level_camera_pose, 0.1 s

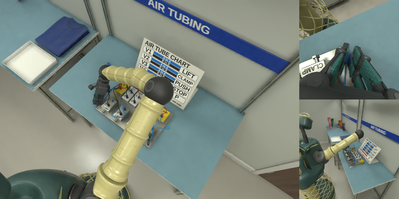R -340 1152 543, -38 83 -41, -30 30 90, 12. Base. Camera 1191, 0 90 43, 100 0 0
R415788386462583459470530590012 B500500500

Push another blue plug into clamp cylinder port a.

R415785386462583459470530590000
